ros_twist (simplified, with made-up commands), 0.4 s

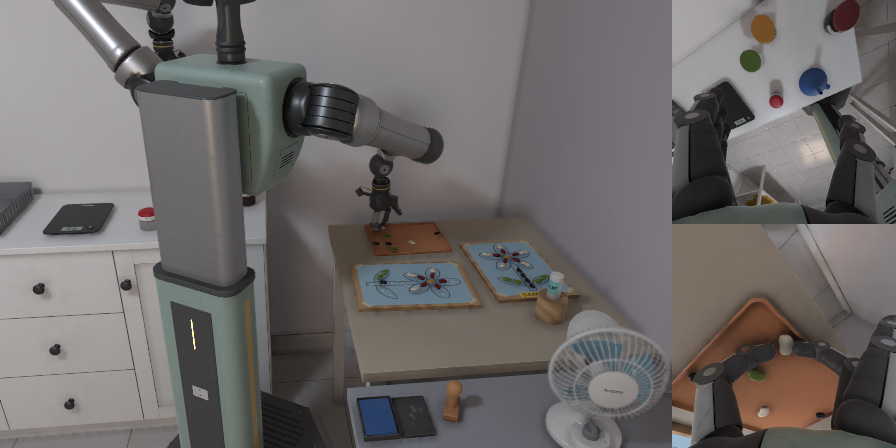R 591 -182 8, 10 -1 -99, 99 -8 10, 16, tips 0 -18 129, 23 101 130, 0 16 131, -23 102 129. L 341 444 427, 0 0 -100, 0 -100 0, 126, tips 0 76 145, 23 -74 147, 0 -74 147, -23 -74 147. Base. Camera -989 -733 839, 82 37 -44, 42 -91 1

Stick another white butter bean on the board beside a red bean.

right_twist: {linear: {x: 0.001, y: 0.000, z: -0.007}, angular: {x: 0.00, y: 0.00, z: 0.00}}
right_gripper: {position: 0.017}
right_thumb: {thumb_x: 0.000, thumb_y: 0.000, thumb_z: 0.000}
right_index: {index_x: 0.000, index_y: 0.000, index_z: 0.000}
right_middle: {middle_x: 0.000, middle_y: -0.003, middle_z: 0.000}
right_ring: {ring_x: 0.000, ring_y: 0.000, ring_z: 0.000}
left_twist: {linear: {x: 0.000, y: 0.000, z: 0.000}, angular: {x: 0.00, y: 0.00, z: 0.00}}
left_gripper: {position: 0.126}
left_thumb: {thumb_x: 0.000, thumb_y: 0.000, thumb_z: 0.000}
left_index: {index_x: 0.000, index_y: 0.000, index_z: 0.000}
left_middle: {middle_x: 0.000, middle_y: 0.000, middle_z: 0.000}
left_ring: {ring_x: 0.000, ring_y: 0.000, ring_z: 0.000}
cmd_vel: {linear: {x: 0.000, y: 0.000}, angular: {z: 0.000}}
